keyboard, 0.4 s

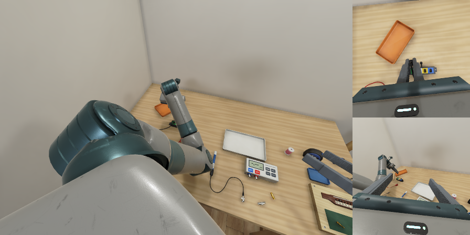R 436 421 206, -39 26 88, 88 38 28, 128. L -7 660 642, 9 92 37, 97 0 -24, 12. Camera 763, 0 75 66, 100 0 0

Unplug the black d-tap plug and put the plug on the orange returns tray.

L> a29 f16 w79 i1 q10 x12
